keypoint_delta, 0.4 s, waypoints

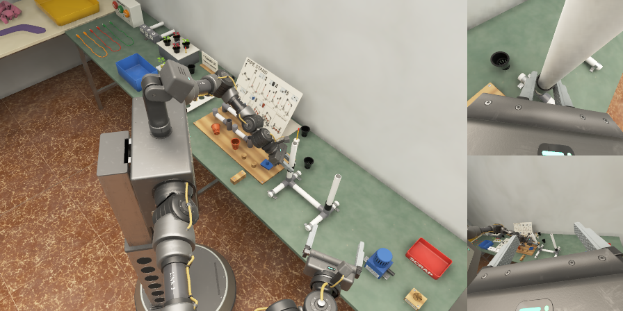R 260 883 472, 37 11 92, 92 7 -38, 110. L 265 1400 1125, 70 67 -24, -32 0 -95, 32. Base. Camera 2294, 0 76 65, 100 0 0

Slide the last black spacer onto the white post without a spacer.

R500500500 L500539500502501505498501494 B500500500
